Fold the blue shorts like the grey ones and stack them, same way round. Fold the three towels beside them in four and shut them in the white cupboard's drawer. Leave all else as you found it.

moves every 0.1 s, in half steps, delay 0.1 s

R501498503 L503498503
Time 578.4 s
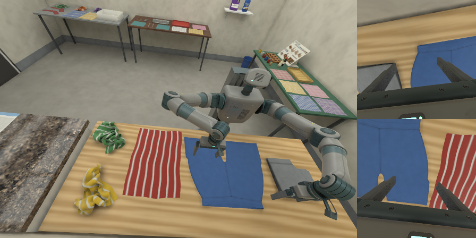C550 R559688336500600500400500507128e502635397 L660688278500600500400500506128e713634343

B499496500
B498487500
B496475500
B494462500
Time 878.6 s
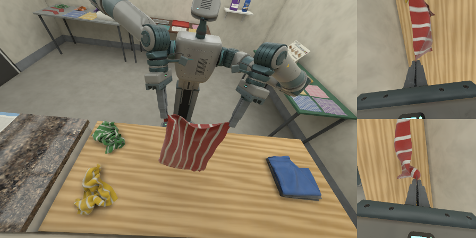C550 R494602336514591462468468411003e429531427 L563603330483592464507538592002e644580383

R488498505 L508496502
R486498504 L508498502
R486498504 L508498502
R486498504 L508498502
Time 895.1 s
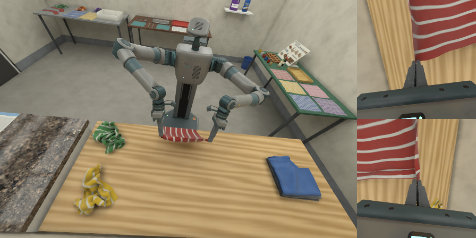C550 R489679360510589456485457411003e428594451 L567680354483590459508543590002e651634424

R494502410485502499500 L496502410485500501500
R493502412485502501500 L495502412485500501500
R493500412485500501500 L495502412485500501500
R493500412485500501500 L493502412485500501500
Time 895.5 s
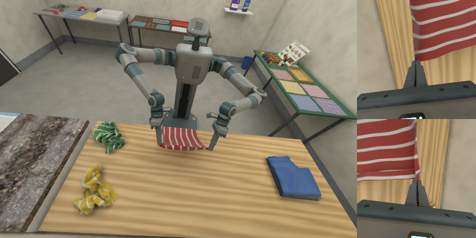C550 R488680345510586450485451414003e433597446 L566681339482586452507549587002e646635422

R493500412485500501500 L493500412485500501500
R494500414485500501500 L492500413485500501500
R495498418485500501500 L495500418485500499500
R494498429487500500500 L496500427487500500500
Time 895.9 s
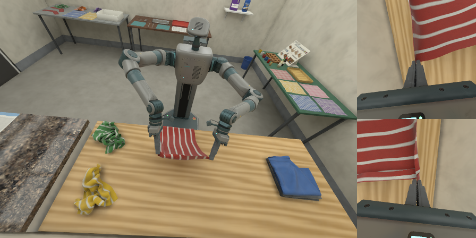C550 R487681331510582444486445418003e438603441 L565682325481583447507555583002e639637419

R496498442489500501500 L498498442489498501500
R497498457 L497498459491498501500
R497498476 L497496476
hold
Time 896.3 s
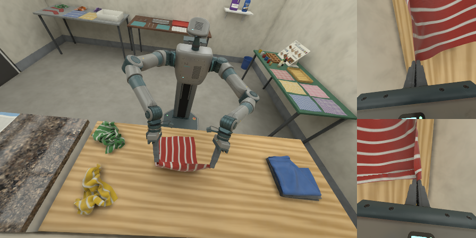C550 R486681320509579439486441421003e442608437 L564682315482579442506560580002e633638418

hold
hold
R501498503498502499500 L501498503
hold
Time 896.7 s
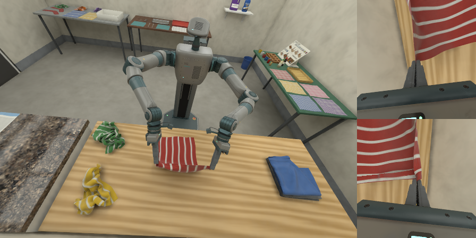C550 R486681319509578439486440421003e443609436 L564682313482578441506561579002e632639417

hold
hold
hold
hold
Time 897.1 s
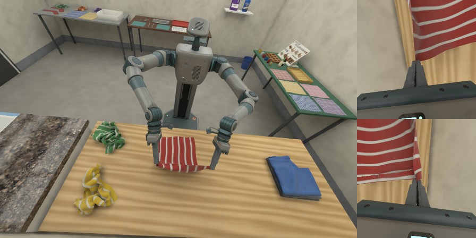C550 R486681319509578438485440422003e443609436 L564682313482579441506561579002e632639417

hold
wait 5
R501498504 L501498504
R502498507 L502498507 B502500500
R503498509 L503498509 B503499500
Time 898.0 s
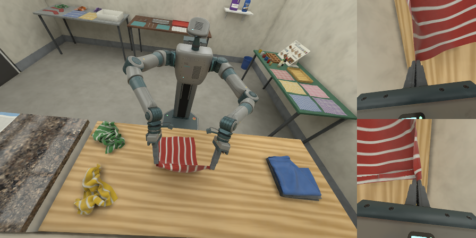C550 R486681319509578438485440422003e443609436 L564682313482579441506561579002e632639417

R503498511 L503498509 B504499500
R504498514 L502498513 B505499500
R505496518 L503496518 B506498500
R506496521 L506496521e513498504 B507498500
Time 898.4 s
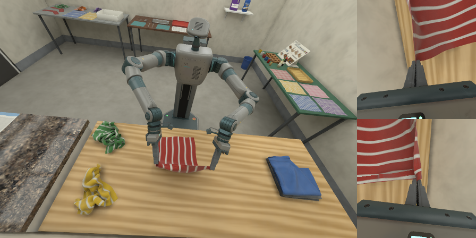C550 R486681318509578438485440422003e442608435 L564682312482578441506561579002e633639416

R505498523 L508498521e515498505 B508498500
R506498525e499490504 L509496524 B509498500
R510498526 L510500526 B509497500
R510498528 L507498530 B510497500
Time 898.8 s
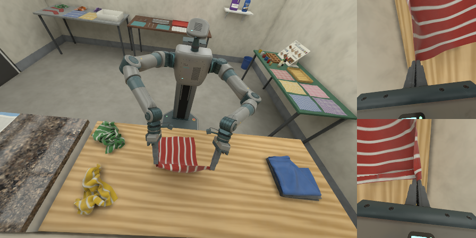C550 R486681318509578438485439422003e440606433 L564682312482578441506561579002e635638414

R508496532 L508498532 B511497500
R510498535 L510498533 B512497500
R512498535 L512500535 B513497500
R511498537 L511498537 B514497500
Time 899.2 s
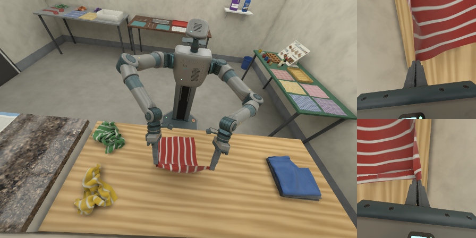C550 R486681318509578438485439422003e437603430 L563682312482578441506561579002e638638411

R512498540 L512498540 B514497500
R514500542 L512498540 B514496500
R513498544 L514498542 B515496500
R513496544e497484510 L513496544 B516496500
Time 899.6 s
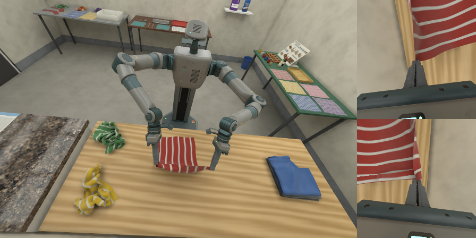C550 R486681318509578438485439422003e433601426 L564682312482578441506561579002e641639407

R513498544e497484510 L513498544 B516496500
R515500545502498501500e497484510 L515498543 B516496500
R514498547 L515498545 B517496500
R514498547 L516498547 B517496500
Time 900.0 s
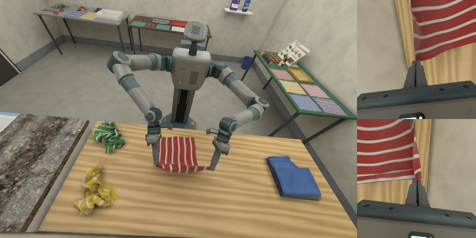C550 R486681318509578438485439422003e429597422 L563682312482578441506561579002e644639403

R514498547 L514498549 B517496500
R516500547 L514498549 B517496500
R516498549e473524504 L514496549 B517495500
R516500549e460552502 L516498547 B517495500
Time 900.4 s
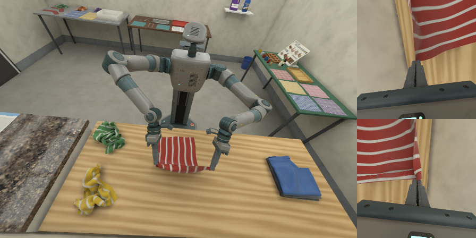C550 R486681318509578438486440421003e425595417 L564682312481578441506561579002e647639398

R514500549e450576498 L514498547 B517496500
R512498546e452582499 L512498546 B517496500
R515496545e456584498 L515498545e526496517 B517496500
R513496544e463582498 L514498547 B517496500
